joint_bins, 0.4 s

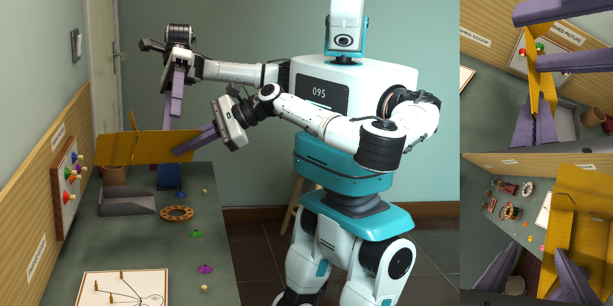R joints 94 38 -67 95 -86 65 75, 568 -27 328, 42 64 -64, -8 -68 -73, 60. L joints 90 29 -83 117 -138 62 102, 539 -56 246, 70 -51 -50, -21 -81 54, 2. Torso joints 390. Base. Camera 1098 1022 657, -52 -79 -33, -84 54 2

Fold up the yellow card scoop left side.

146 111 135 87 142 147 109 121 128 128 128 128 128 128 128 1 128 128 128 128
